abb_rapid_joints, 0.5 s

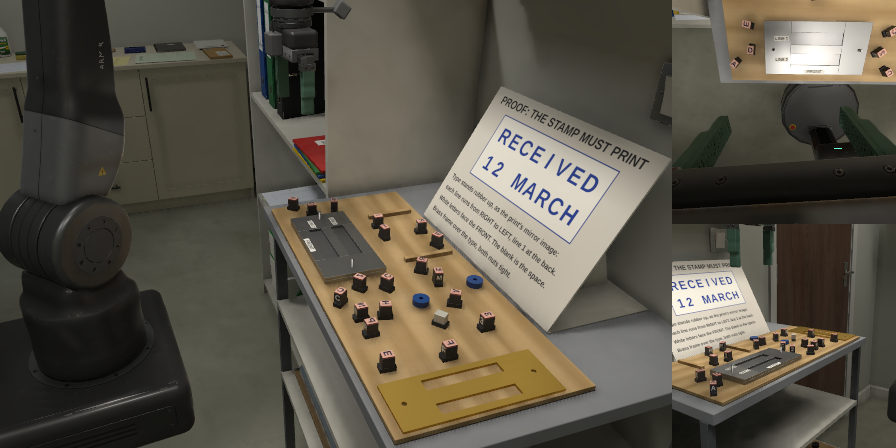R joints -37 20 82 0 78 37, 452 218 281, 0 0 -100, 0 -100 0, 110. Torso joints 485. Base. Camera 108 -727 554, 36 81 -46, 91 -41 0
MoveAbsJ [-37.3,20.0,81.6,0.0,78.4,37.3], vmax, fine, tool0;
g_MoveTo 110.0;
Set_torso [484.6];
Set_base [0.0,0.0,0.0];

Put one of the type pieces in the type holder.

MoveAbsJ [-34.0,24.1,80.9,-0.1,75.0,23.9], vmax, fine, tool0;
g_MoveTo 70.0;
